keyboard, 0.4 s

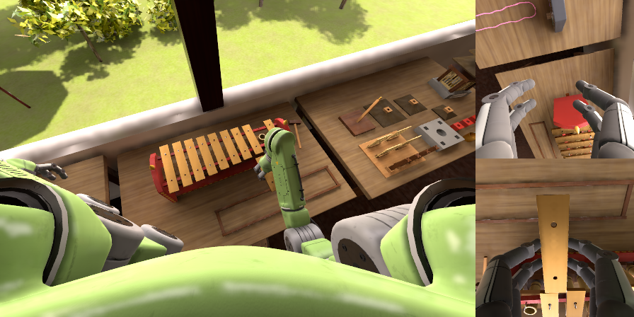R 132 705 289, 0 100 0, -93 0 -37, 37, tips 18 -26 146, 18 26 146, -18 26 146, -18 -26 146. L -598 539 165, 0 100 0, -15 0 99, 64, tips 18 40 147, 18 -39 146, -18 -39 146, -18 40 146. Base. Head 0 63. Camera 926, 0 89 45, 100 0 0

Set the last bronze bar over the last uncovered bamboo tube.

R> a2 r20 w91 x15
